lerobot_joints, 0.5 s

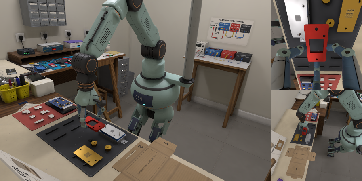R joints -3 33 97 0 41 32, 503 25 66, 0 1 -100, 87 -49 -1, 56, tips 0 -38 146, 32 18 146, -29 17 146. Torso joints 255. Base. Camera 929 559 514, -75 -52 -41, -59 80 6
{"j1.pos": -2.6, "j2.pos": 32.8, "j3.pos": 96.9, "j4.pos": 0.1, "j5.pos": 41.5, "j6.pos": 31.9, "grip.pos": 40, "thumb_x.pos": 0.0, "thumb_y.pos": -37.6, "thumb_z.pos": 146.3, "index_x.pos": 32.5, "index_y.pos": 18.4, "index_z.pos": 146.1, "middle_x.pos": -29.1, "middle_y.pos": 16.8, "middle_z.pos": 145.6, "t1.pos": 255.0, "forward.pos": 0.0, "left.pos": 0.0, "turn_left.pos": 0.0}

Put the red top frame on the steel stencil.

{"j1.pos": -8.7, "j2.pos": 29.5, "j3.pos": 105.6, "j4.pos": -0.4, "j5.pos": 36.4, "j6.pos": 38.3, "grip.pos": 29, "thumb_x.pos": 0.0, "thumb_y.pos": -27.2, "thumb_z.pos": 143.8, "index_x.pos": 21.2, "index_y.pos": 7.8, "index_z.pos": 142.1, "middle_x.pos": -21.3, "middle_y.pos": 11.9, "middle_z.pos": 143.5, "t1.pos": 255.0, "forward.pos": -0.1, "left.pos": -0.2, "turn_left.pos": 0.0}
